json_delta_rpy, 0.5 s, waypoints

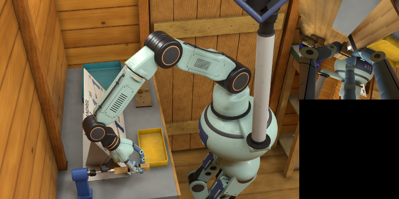R 374 244 130, -57 0 -82, 3 -100 -2, 13, tips 0 -24 147, 7 8 147, -7 7 147. Base. Camera 406 1198 1219, -6 -77 -63, -99 10 -3

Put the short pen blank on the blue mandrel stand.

{"arm": {"position": {"x": 17.7, "y": -0.2, "z": 0.2}, "rotation": {"roll": -0.3, "pitch": 0.4, "yaw": -0.3}, "grip": 0.00, "thumb": {"thumb_x": 0.0, "thumb_y": 14.4, "thumb_z": -5.8}, "index": {"index_x": -2.7, "index_y": -4.8, "index_z": -2.0}, "middle": {"middle_x": 5.2, "middle_y": -9.4, "middle_z": -4.9}}, "base": {"forward": 0.0, "left": 0.6, "turn_left": 0.0}}
